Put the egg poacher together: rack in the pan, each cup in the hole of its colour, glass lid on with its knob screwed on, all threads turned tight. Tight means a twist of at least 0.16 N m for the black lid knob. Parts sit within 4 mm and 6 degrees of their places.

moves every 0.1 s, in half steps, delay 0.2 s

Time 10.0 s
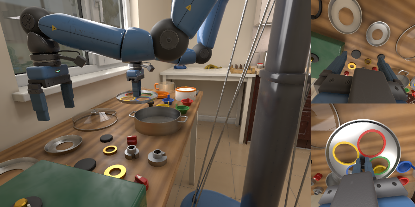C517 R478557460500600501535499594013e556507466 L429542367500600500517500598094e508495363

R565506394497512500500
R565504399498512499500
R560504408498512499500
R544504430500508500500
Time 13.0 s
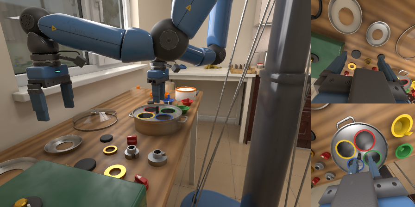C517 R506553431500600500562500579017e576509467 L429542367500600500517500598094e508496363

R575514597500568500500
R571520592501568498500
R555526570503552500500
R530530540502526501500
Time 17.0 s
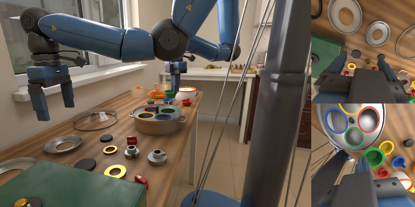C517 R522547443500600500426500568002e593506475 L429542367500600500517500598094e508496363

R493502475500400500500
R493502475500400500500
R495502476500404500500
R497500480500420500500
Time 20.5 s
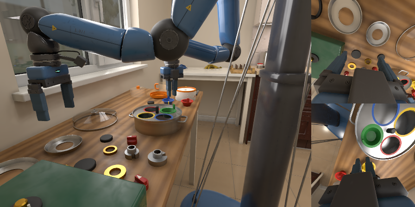C517 R518554453500600500402500478016e596506470 L429542367500600500517500598094e508496363

R495528554503522500500
R497526525
R498516509
hold
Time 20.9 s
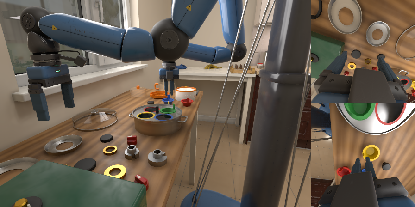C517 R517559468500600500400500500016e596506465 L429542367500600500517500598094e508496363

hold
hold
R500510500499502502500
R501522498
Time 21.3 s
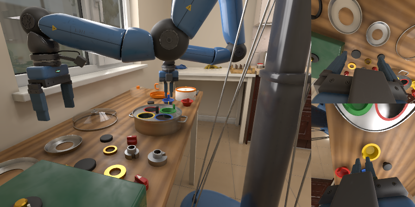C517 R517560469500600500400500500016e596506465 L429542367500600500517500598094e508496363

R501534498500502500500
R500540497500504500500
R498536499500502500500
R500526500500500500483
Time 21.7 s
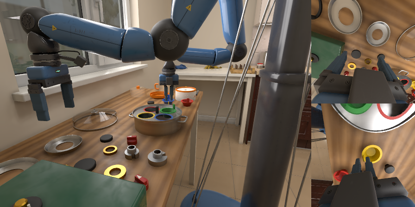C517 R517567468500600500400500502016e597506465 L429542367500600500517500598094e508496363

R500512500
hold
R500500500
hold
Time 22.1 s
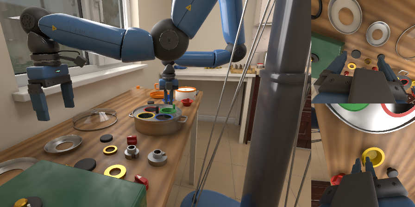C517 R517571468500600500400500502012e596506465 L429542367500600500517500598094e508496363

hold
R502496501
R502482501
R500462500
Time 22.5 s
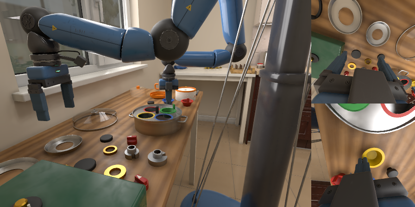C517 R517571468500600500400500502002e596506465 L429542367500600500517500598094e508496363

R500434500
R500412497500502500500
R491412486500514500500
R483426473498530499500
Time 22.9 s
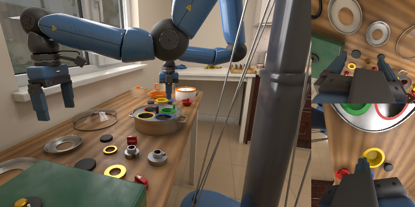C517 R517557468499600500400499503002e596506465 L429542367500600500517500598094e508496363

R474454458498556499500
R465480447500580500500
R459496440500590500500
R459500438498594499500
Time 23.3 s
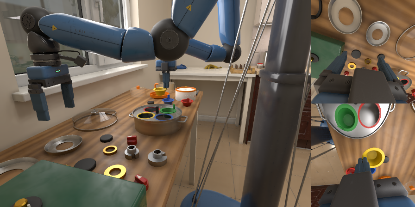C517 R511546460500600500409499542002e588508468 L429542367500600500517500598094e508496363

R459502435498596499500
R457502431499596502500
R455502430499598502500
R455500430499602502500
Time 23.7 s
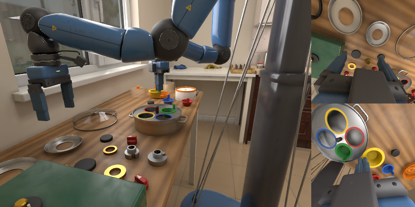C517 R502547445500600501459499591002e576509467 L429542367500600500517500598094e508496363

R455500430499604502500
R453502428497602500500
R453502428497602500500
R456502428500604500500
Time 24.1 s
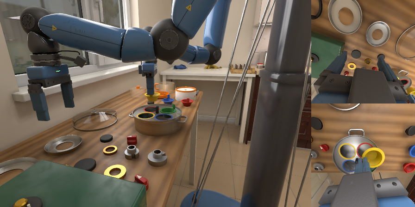C517 R492547430500600500534500594002e563508461 L429542367500600500517500598094e508496363

R460500436500592500500
R468500452499570502500
R481500471499544502500
R494500488499520502500
